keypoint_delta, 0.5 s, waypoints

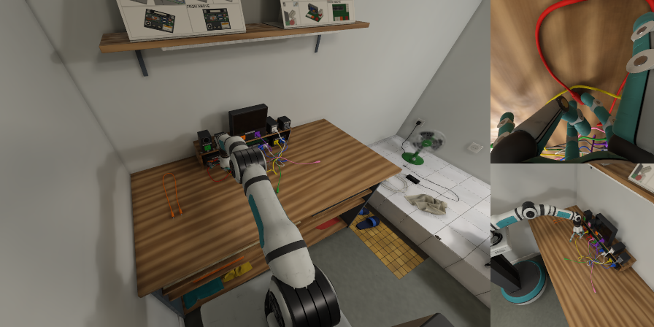R -93 818 809, 8 99 12, 54 -14 83, 35, tips 0 28 100, 111 -37 130, 14 20 147, -14 20 147, -112 -36 130. Base. Camera 835, 0 68 73, 100 0 0

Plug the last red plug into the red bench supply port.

R500500500506498510494502490t500500499i500500500m495493500r505493500l500500500 B500500500
